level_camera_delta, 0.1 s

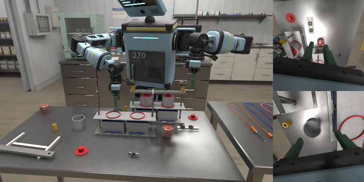R -121 448 1011, 0 100 -1, -2 -1 -100, 95. L 284 280 859, -1 100 0, -35 0 -94, 29. Base. Camera 587, 0 35 94, 100 0 0

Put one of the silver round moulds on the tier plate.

R498516519501499500500 L500500500 B500500500
